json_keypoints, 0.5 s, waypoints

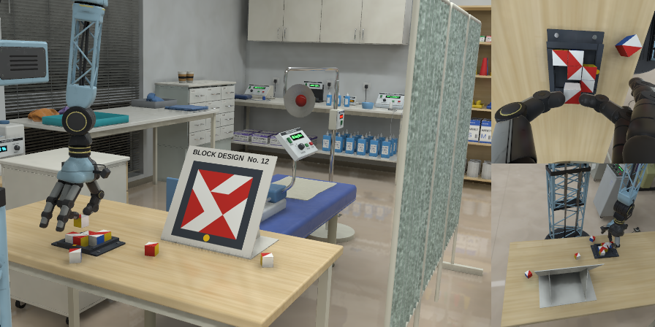R 551 44 79, -2 0 -100, -97 25 2, 22, tips 0 -25 158, 30 105 171, 0 20 160, -30 105 171. Camera -815 -767 559, 95 23 -20, 24 -97 3
{"arm": {"points": [553.6, 43.5, 199.2, 571.3, 38.5, 78.8, 530.6, 48.8, 79.7], "thumb": [0.0, -25.5, 158.3], "index": [30.3, 105.2, 170.5], "middle": [0.0, 19.8, 160.0], "ring": [-30.3, 105.4, 171.0]}}

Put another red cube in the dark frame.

{"arm": {"points": [553.7, 45.9, 191.8, 564.8, 43.7, 71.6, 538.6, 50.1, 72.1], "thumb": [0.0, -22.4, 157.1], "index": [30.3, 105.3, 170.4], "middle": [0.0, 15.2, 158.1], "ring": [-30.3, 105.4, 170.5]}}
